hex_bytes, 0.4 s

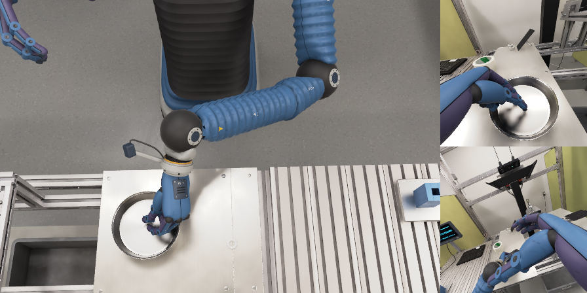R -257 597 462, 80 39 -46, -47 -8 -88, 116, tips 15 -27 139, 23 111 142, 6 111 142, -11 111 137. L -159 962 203, -50 82 -29, -39 8 92, 3, tips 17 -25 144, 15 -47 141, 6 -37 70, -9 -35 59. Camera 995, 0 93 37, 100 0 0

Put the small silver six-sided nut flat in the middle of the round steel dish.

8017FF8028008008000008008008008008008008008008008008008007FF7FF7F8800800800F7A80E8598007F379C8288007FD80C800800800
